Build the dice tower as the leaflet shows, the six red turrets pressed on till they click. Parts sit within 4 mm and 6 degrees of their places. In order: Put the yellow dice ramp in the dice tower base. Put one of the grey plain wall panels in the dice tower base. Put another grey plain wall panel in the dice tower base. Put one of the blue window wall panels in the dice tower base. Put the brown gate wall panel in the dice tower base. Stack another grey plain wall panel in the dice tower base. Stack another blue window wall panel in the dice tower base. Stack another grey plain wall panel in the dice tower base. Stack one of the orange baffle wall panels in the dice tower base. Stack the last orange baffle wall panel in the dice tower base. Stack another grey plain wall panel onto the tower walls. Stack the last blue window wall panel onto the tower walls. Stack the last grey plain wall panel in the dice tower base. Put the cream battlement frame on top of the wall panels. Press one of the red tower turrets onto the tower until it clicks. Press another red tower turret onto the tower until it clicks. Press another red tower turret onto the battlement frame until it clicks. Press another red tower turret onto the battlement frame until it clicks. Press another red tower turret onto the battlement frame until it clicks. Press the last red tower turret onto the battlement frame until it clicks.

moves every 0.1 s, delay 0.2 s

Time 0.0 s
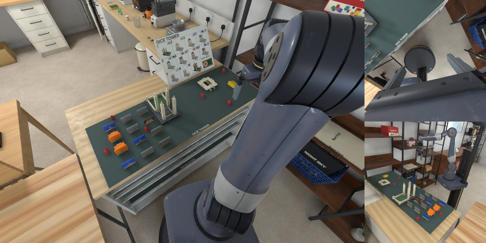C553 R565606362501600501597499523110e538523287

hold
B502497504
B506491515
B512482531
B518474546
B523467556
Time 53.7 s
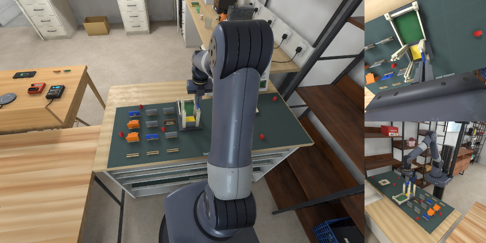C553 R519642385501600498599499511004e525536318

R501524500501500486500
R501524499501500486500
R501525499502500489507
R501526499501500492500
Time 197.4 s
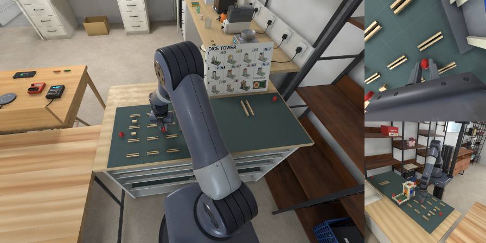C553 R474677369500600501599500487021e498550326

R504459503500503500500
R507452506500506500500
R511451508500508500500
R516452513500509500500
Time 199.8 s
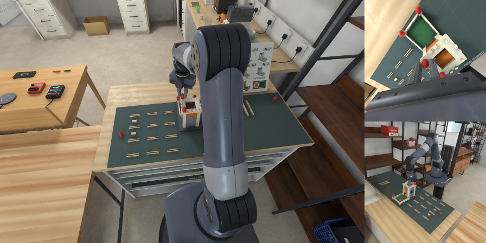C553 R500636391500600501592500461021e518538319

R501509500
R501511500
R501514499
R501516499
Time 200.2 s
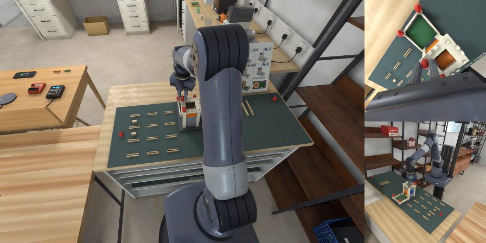C553 R500639392500600501592500461021e517539321

hold
hold
hold
R501510499
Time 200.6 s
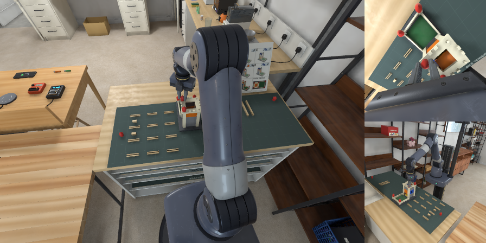C553 R500639392500600502592501461021e517539321

R501504499
R501501499
R501498499
hold
hold
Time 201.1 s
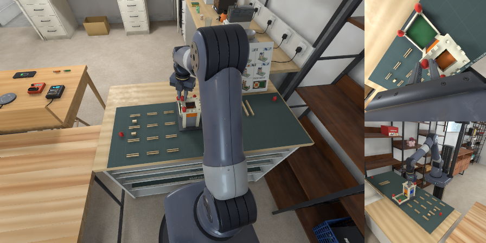C553 R500639391500600501592501461021e517539320

R501497499500500500514
hold
hold
hold
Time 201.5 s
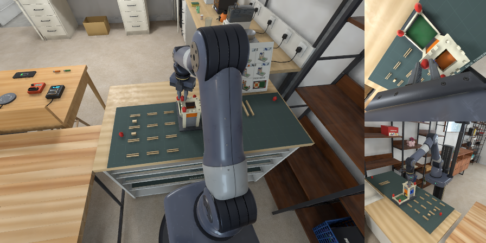C553 R500639391500600501592501461026e518539320

hold
hold
R500493499
R499485499
R490481496
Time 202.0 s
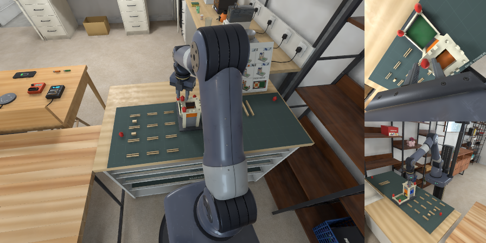C553 R500639391500600501592500461035e518539320

R479483492500501500500
R465491486500503500500
R454499482500506500500
R448506480500509500500
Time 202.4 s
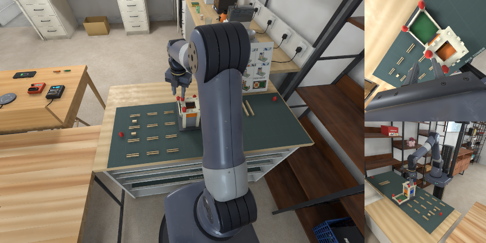C553 R493632389500600501592501460035e516537317

R448511480500511500500
R451515481500512500500
R450517481500512500500
R451518481500512501500
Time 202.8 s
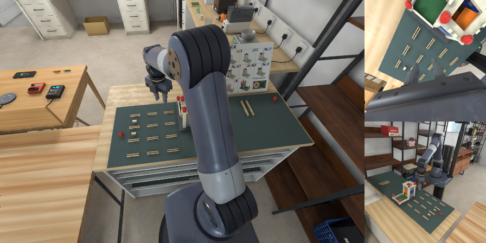C553 R471635381500600501585500448035e507537314

R451520481500512501500
R452522482500512501500
R453523482500512500500
R455524482500511500500
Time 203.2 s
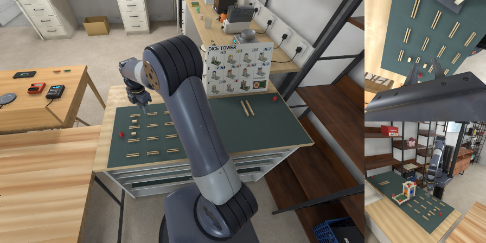C553 R449644373500600501574500433035e495542315

R455526483500510501500
R458528484500507501500
R461530485500504501500
R471528488
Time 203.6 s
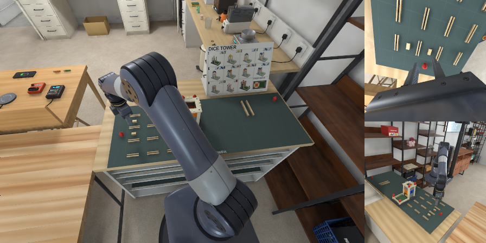C553 R429655365501600500563500422035e482551315

R481523492
R491514496
R497509498
hold
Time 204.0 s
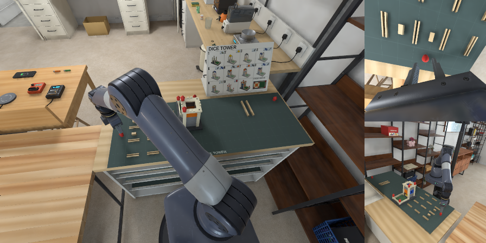C553 R418666361500600500561500421035e473561316

hold
hold
hold
hold
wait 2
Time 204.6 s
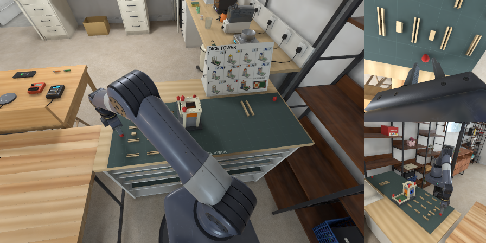C553 R417668361500600500561500421035e472563316

R502505499
R502512499
R502517499
R501517499501500500500
R502513499
R501507500
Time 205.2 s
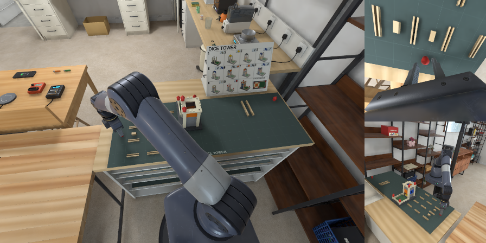C553 R418672361500600500561500421035e471565317

R501503500
hold
hold
R501499499500500500465
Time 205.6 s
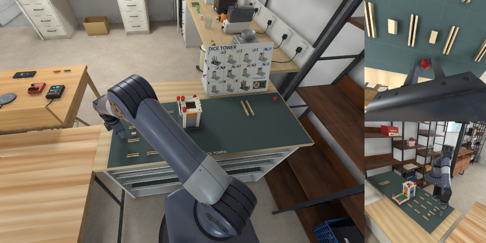C553 R418677361500600501561501421035e469567318

hold
hold
hold
hold
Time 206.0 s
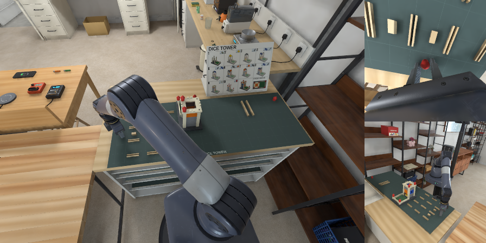C553 R418677361500600501561501421023e469567318

hold
R501492500
R503483500
R509471501
R517462502
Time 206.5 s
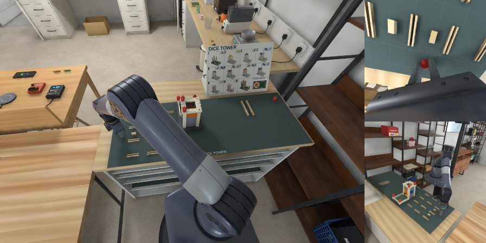C553 R418676361500600501561501421021e470567318

R528459503
R537460504
R542465505
R544468505
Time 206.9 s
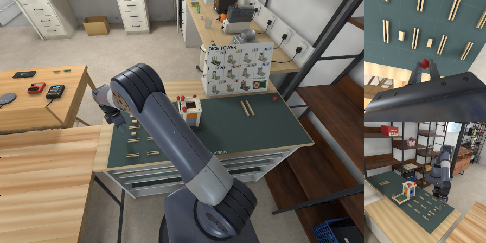C553 R425661362500600501561501421021e477556315

R547471506
R548473506
R550475506
R550478506
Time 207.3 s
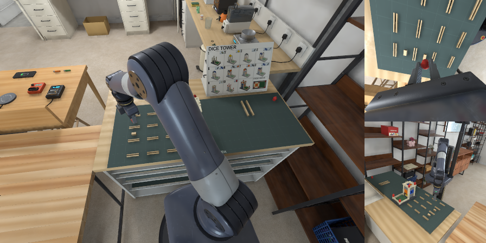C553 R443648365500600501561501421021e490543312

R550480506500501500500
R550481506
R551482507
R553483507
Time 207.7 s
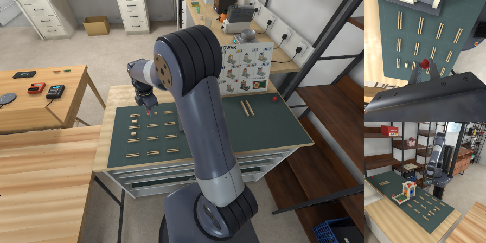C553 R465638367500600501561501421021e504534308

R553486506
R552488506
R554491507
R554494507
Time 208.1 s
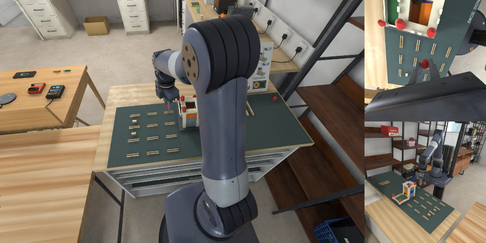C553 R487631370500600501560501420021e515529304

R553500507
R548506506
R535513504
R522516502
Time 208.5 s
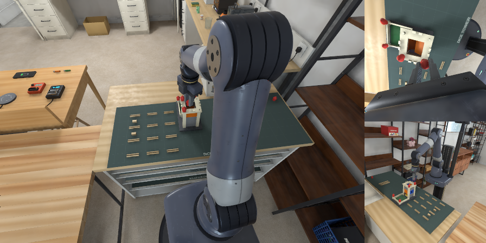C553 R510629374500600501561501420021e524528302

R510513501
R504509500
hold
hold
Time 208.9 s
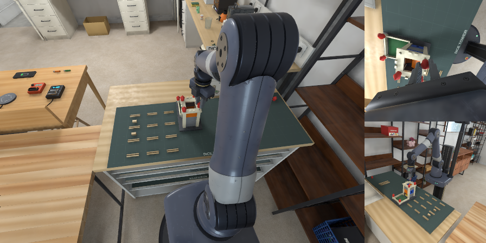C553 R520635375500600501561501420021e527529306

hold
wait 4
R501504499
R501508499
R500509500
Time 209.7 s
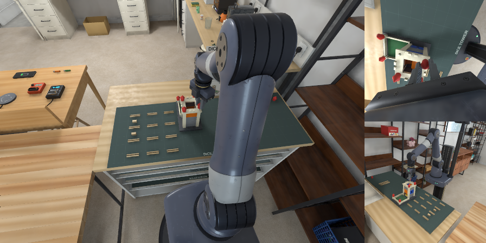C553 R520636375500600501561501420021e527529306

R500509500500501500500
R501510499
R501510499
R501513499
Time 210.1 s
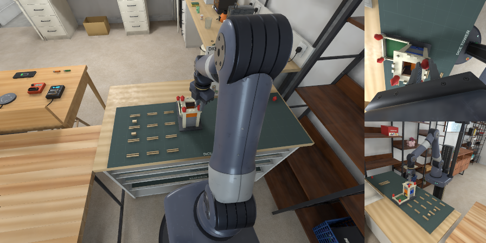C553 R520640375500600501560501420021e527530308

R501514499
hold
R501514499
hold
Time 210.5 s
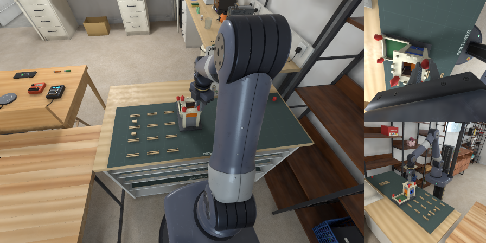C553 R520640376500600502560501420021e527531309

hold
R501508499
R501503499
R501500499
R501498499
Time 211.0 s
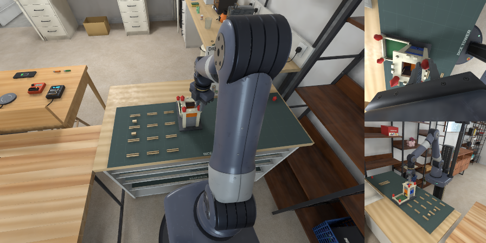C553 R520640376500600502560501420021e527530309

hold
hold
R501497499499500500514
hold
hold
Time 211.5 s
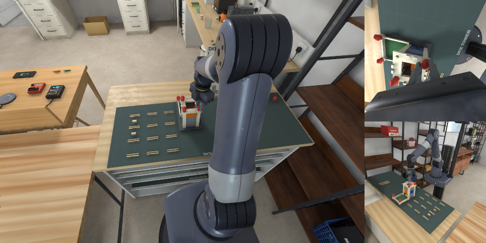C553 R520640375500600502560501420021e527530308

hold
hold
hold
R500494499
R501486499
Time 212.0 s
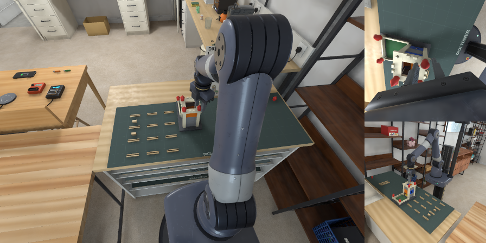C553 R520639375500600501560500420035e527530308

R504473499
R510463498500502500500
R520458496500507500500
R529460494500511500500
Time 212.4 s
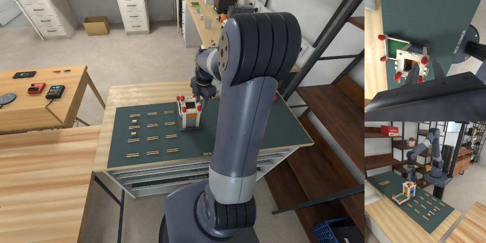C553 R522631375500600501560500420035e527529305

R537464493500513500500
R541470492499514500500
R545474492499515500500
R547479491500515500500
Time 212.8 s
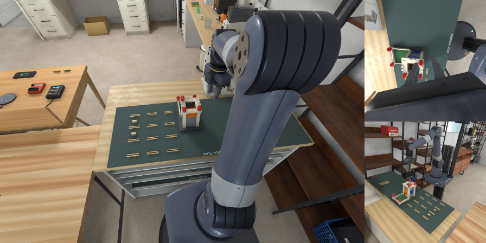C553 R535615372500600501545501411035e531525295

R548484490500515500500
R549490490499514500500
R548500491499511500500
R544509491500507499500
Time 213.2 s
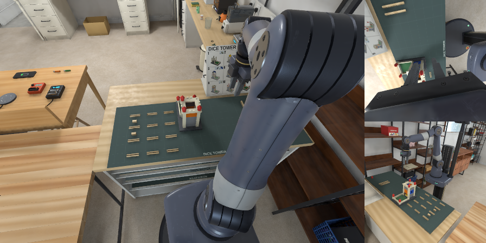C553 R555606369499600500524500403035e536524291

R530516494500503499500
R517518496
R506515498
R502508499
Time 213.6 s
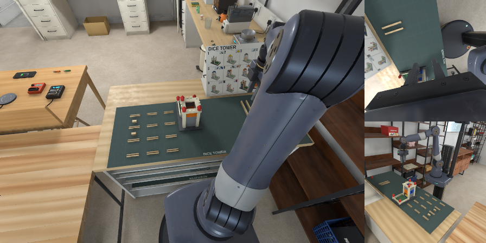C553 R571611366499600500515500401035e541524292

R500503500
hold
hold
hold
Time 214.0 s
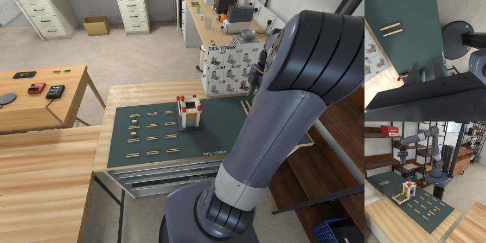C553 R572614366500600500515500401035e542525294

hold
hold
R499500499
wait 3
B500497500
B498489501
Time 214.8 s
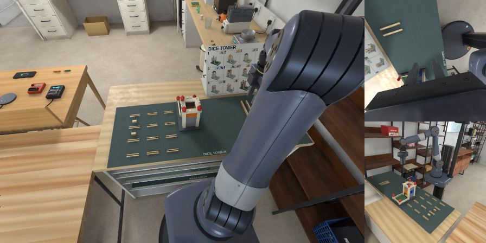C553 R572614365500600500516500401035e542525294

B497477502
B495465502
B494454502
B492446503
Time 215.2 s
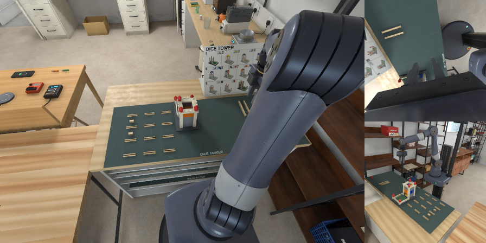C553 R572614365500600500516500401035e540525294

B492440503
B491437503
R501500500 B492437504
B492437504
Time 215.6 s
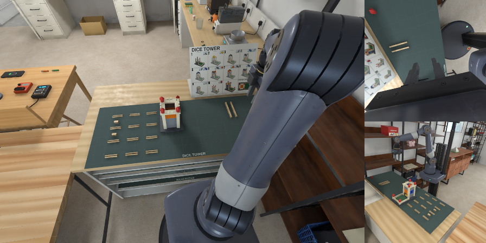C553 R572614365500600500516500401035e538525293

B492442503
B493449503
B494457503
B495468502
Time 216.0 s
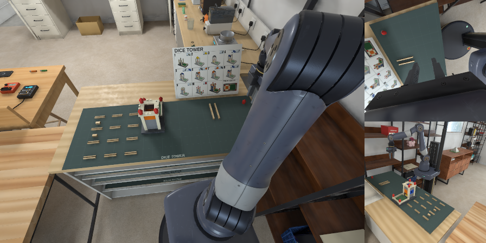C553 R571614365500600500516500401035e538525293

B497479501
hold
hold
hold
